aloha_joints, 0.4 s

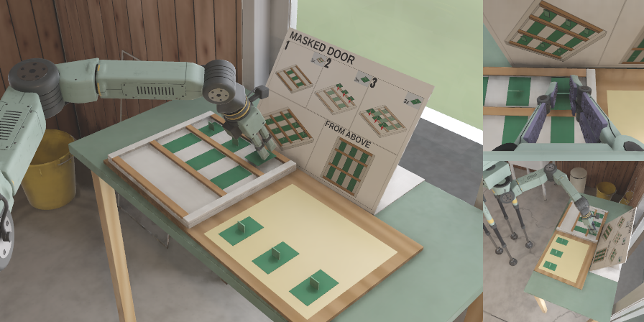R joints -63 102 92 92 100 65 -46, 871 190 67, 49 12 -86, 22 -97 0, 21. Torso joints 617. Camera 273 -821 854, 39 72 -58, 88 -48 -1
[-1.103, 1.777, 1.609, 1.598, 1.737, 1.143, -0.799, 0.18, 0.617]

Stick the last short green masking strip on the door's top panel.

[-1.106, 1.762, 1.610, 1.588, 1.733, 1.125, -0.772, 0.00, 0.617]
